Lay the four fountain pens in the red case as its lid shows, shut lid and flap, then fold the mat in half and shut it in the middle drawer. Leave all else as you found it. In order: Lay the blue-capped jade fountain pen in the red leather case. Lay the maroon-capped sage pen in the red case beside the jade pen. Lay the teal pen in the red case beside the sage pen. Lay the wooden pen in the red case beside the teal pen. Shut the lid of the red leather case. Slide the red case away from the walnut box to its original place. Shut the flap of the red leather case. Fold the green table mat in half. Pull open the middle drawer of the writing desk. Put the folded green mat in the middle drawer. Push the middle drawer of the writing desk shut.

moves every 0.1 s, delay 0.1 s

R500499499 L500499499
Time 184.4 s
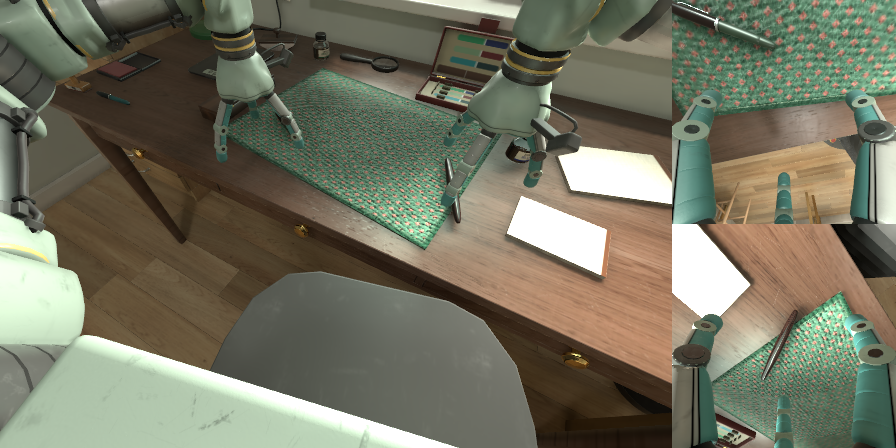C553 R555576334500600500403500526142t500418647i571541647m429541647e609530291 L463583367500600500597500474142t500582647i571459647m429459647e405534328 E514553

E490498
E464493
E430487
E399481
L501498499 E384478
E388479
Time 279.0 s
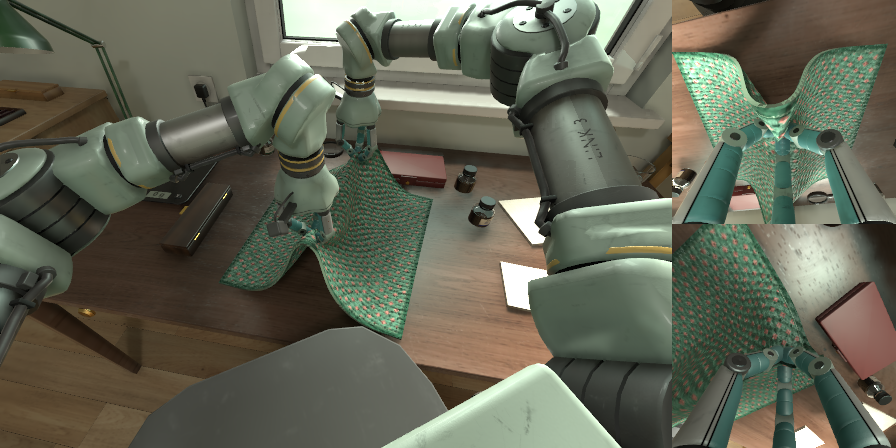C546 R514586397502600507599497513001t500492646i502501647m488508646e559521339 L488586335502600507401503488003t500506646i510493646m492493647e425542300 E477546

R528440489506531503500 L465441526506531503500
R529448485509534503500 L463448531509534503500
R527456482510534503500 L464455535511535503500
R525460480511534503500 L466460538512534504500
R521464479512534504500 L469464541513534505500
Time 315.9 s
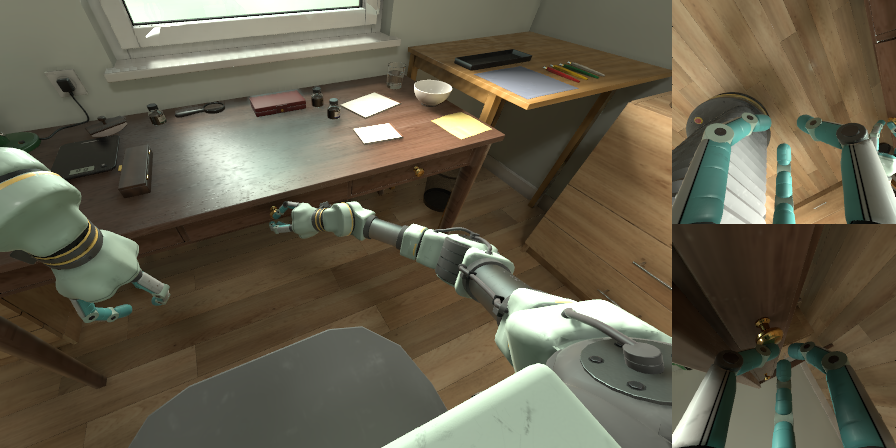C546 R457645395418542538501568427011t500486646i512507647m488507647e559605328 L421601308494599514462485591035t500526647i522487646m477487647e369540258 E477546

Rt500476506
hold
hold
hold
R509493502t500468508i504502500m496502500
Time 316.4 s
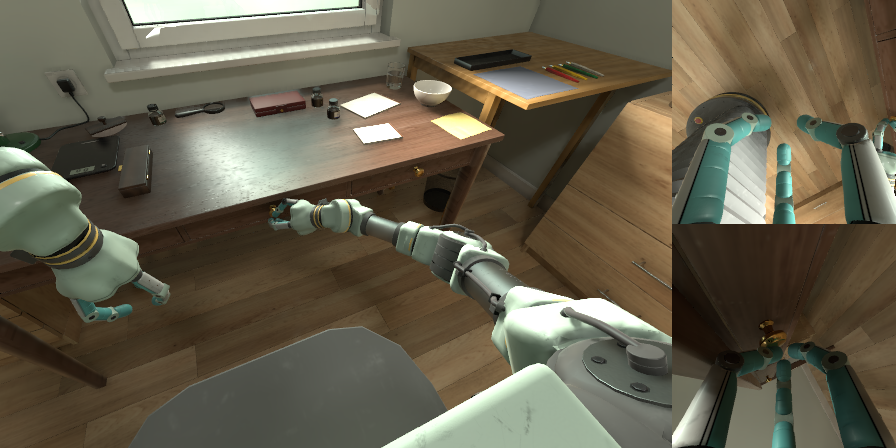C546 R457644396418542538501568427009t500490644i512507647m488507647e558605329 L421601309494599514462485591035t500526647i522487646m477487647e369540258 E477546

R517493492t500457505i511506500m489506500
R528490481t500451503i514508500m486508500
R535485474t500460501
R541480470
R544481464t500513499
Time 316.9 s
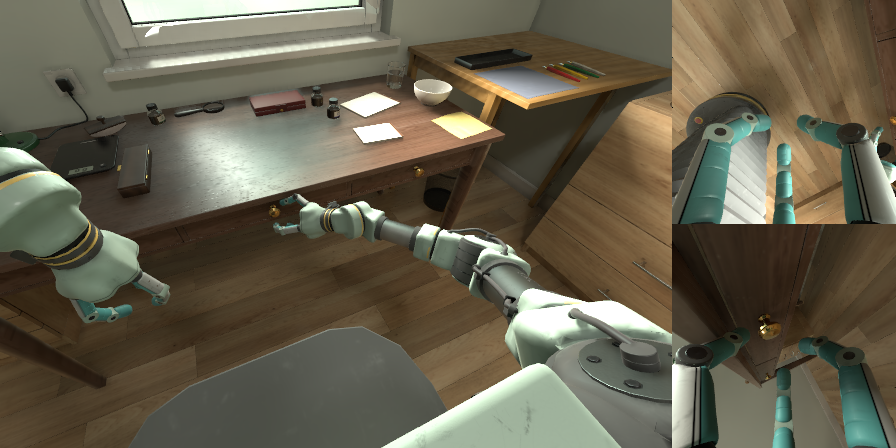C546 R467642388418541540500569428061t500443648i526515647m474514647e572605324 L421601308494599514462485591035t500526647i522487646m477487647e369540257 E477546

R547479465t500524500
R546480466t500523499
R540483471
R532486477
R520490486
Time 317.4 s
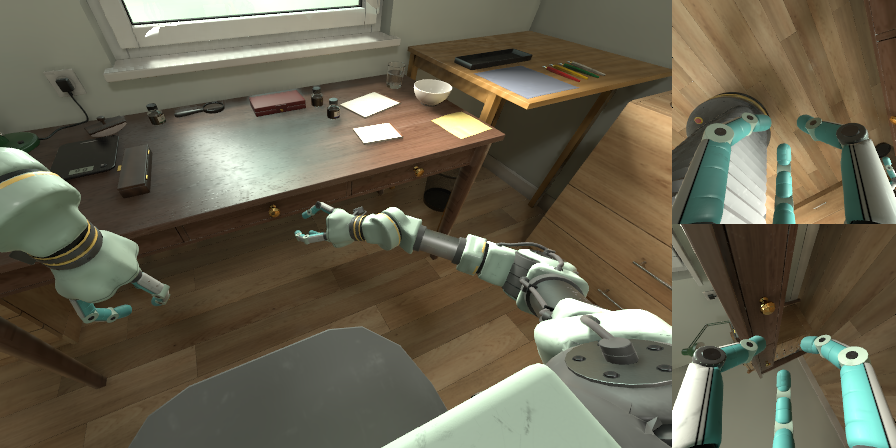C546 R483635377418541540499569428045t500469647i526515647m474515647e591604316 L421601308494599514462485591035t500526647i522487646m477487647e369540257 E477546

R510494492
hold
hold
hold
hold
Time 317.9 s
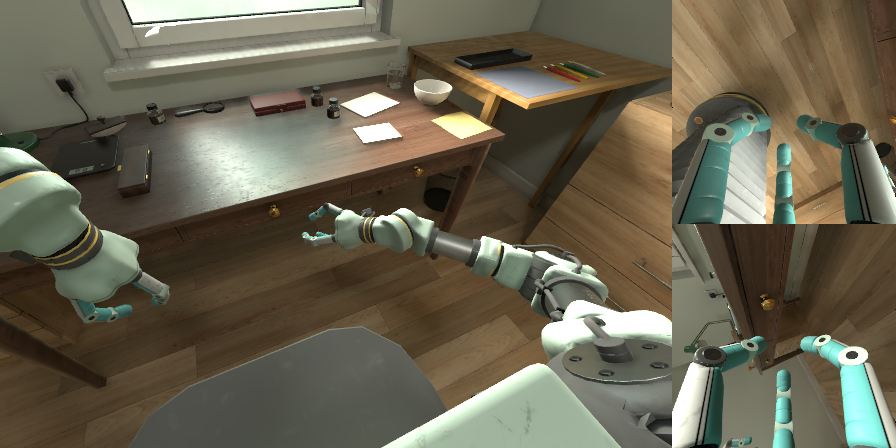C546 R486634375418541540499569427045t500469647i526515647m474515647e594603314 L421601308494599514462485591035t500526647i522487646m477487647e369540257 E477546

hold
hold
hold
hold
hold
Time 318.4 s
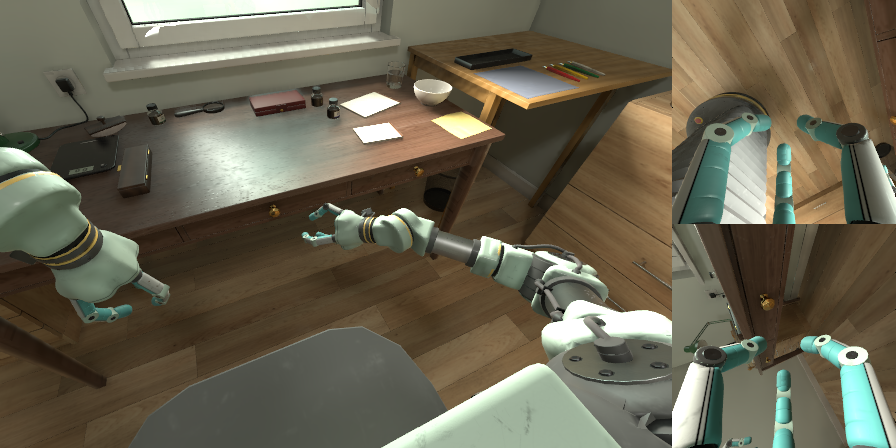C546 R486634375418541540499569427045t500469647i526515647m474515647e594603314 L421601308494599514462485591035t500526647i522487646m477487647e369540257 E477546

done
